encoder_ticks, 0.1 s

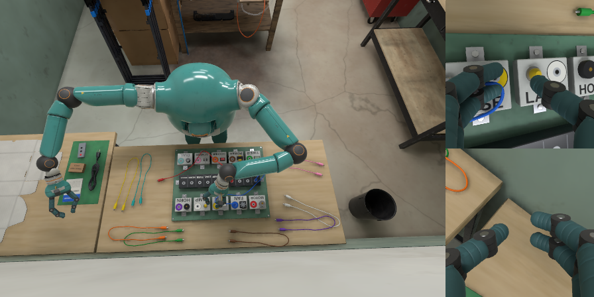R joints -22 97 26 85 136 -28 13, 525 -599 967, 80 15 -58, 47 -76 44, 21, tips 0 -20 146, 12 19 147, -12 18 146. L joints 91 58 -68 120 -116 68 -7, 501 52 908, 40 -32 -86, -12 -95 29, 27, tips 0 19 145, 12 -24 148, -12 -26 148. Torso joints 433. Base. Camera 644 103 1951, -38 1 -93, 3 100 -1
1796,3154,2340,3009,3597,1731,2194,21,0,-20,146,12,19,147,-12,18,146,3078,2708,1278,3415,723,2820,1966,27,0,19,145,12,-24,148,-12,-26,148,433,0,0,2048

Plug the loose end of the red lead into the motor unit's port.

1794,3151,2345,3010,3596,1729,2194,21,0,-20,146,12,19,147,-12,18,146,3108,2609,1235,3437,612,2777,1808,17,0,20,146,12,-14,146,-12,-16,146,434,0,0,2048
